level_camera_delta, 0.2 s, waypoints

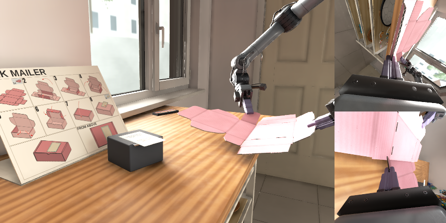R 348 223 1086, 1 60 -80, -10 -80 -60, 2. L 447 199 777, -47 52 71, -51 -82 27, 2. Base. Camera 1034, 0 20 98, 100 0 0

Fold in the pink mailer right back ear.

R494502503505499518499 L487508508497501494498 B500500500
